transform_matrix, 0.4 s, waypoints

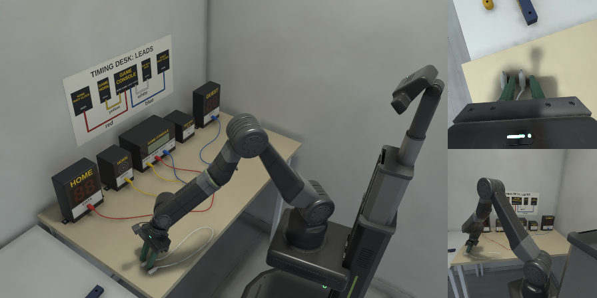R 533 366 16, 18 39 -91, 91 -42 0, 30. Base. Camera 11 1055 1131, 28 -75 -60, -92 -38 4
matrix: 0.380 0.908 0.176 0.533 0.822 -0.419 0.386 0.366 0.424 -0.002 -0.905 0.016; gripper: 0.030
base: 0.000 0.000 0.000

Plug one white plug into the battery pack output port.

matrix: 0.380 0.908 0.176 0.533 0.822 -0.418 0.387 0.366 0.425 -0.002 -0.905 0.017; gripper: 0.000
